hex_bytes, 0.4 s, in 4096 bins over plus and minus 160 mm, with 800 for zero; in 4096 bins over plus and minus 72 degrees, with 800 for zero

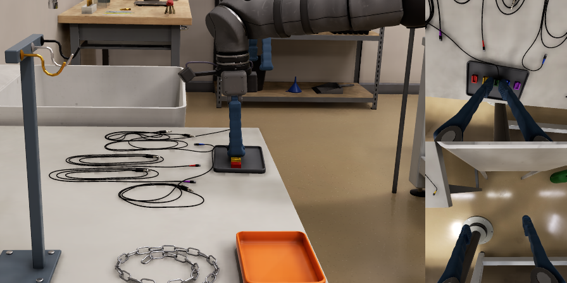R 127 282 1666, 0 100 0, -21 0 98, 124. L 56 383 1224, 7 100 0, 1 0 100, 13. Camera 1231, 1 29 96, 100 -2 0

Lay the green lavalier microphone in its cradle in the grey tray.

8017FF8008008008000008147FA78C7F9864801E52
